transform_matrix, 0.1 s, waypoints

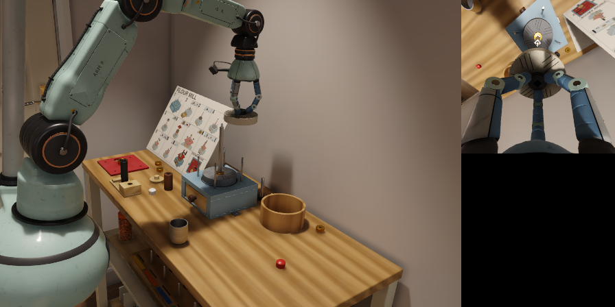R 528 36 318, 0 0 -100, 89 45 0, 25, tips 0 -21 146, 17 10 146, -18 10 146. Base. Camera -203 -941 641, 54 76 -36, 82 -57 5
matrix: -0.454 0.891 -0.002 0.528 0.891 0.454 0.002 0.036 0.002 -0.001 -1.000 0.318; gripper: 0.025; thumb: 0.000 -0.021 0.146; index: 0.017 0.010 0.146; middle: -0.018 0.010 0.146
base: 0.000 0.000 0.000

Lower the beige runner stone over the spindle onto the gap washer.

matrix: -0.455 0.891 0.003 0.486 0.891 0.455 0.005 0.061 0.003 0.005 -1.000 0.318; gripper: 0.010; thumb: 0.000 0.001 0.134; index: -0.012 -0.007 0.126; middle: 0.011 -0.006 0.127
base: 0.001 -0.001 0.000
